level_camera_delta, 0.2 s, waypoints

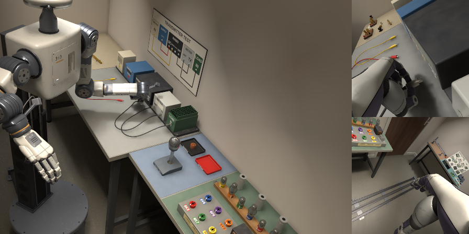R -279 834 788, 0 100 0, 91 0 -41, 96, tips 15 -12 123, 21 106 124, 4 106 125, -13 107 122, -28 104 102. L -17 1231 1814, 16 97 18, 53 7 -85, 2, tips 18 -34 106, 18 -57 109, 6 -46 62, -10 -44 56, -22 -42 51. Base. Camera 1270, 10 58 81, 99 -17 0

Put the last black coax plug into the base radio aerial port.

R500500500 L514500509501500500498t501488494i504517489m500500500r500500500l500500500 B500500500
